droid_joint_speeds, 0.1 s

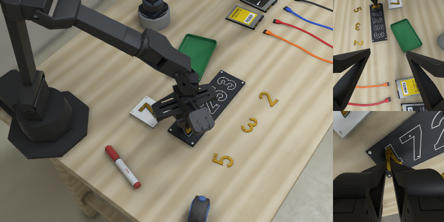R joints 39 10 116 -5 52 66, 351 -256 832, 7 -3 -100, 41 91 0, 6. L joints 48 -2 112 39 43 108, 283 90 975, 1 -66 -75, -99 9 -10, 66. Camera 705 -654 1645, -42 40 -81, 74 67 -5

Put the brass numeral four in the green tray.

[0.00, -0.01, -0.01, 0.00, 0.02, 0.00, 1.00, 0.00, 0.00, 0.00, 0.00, 0.00, 0.00, 0.00]
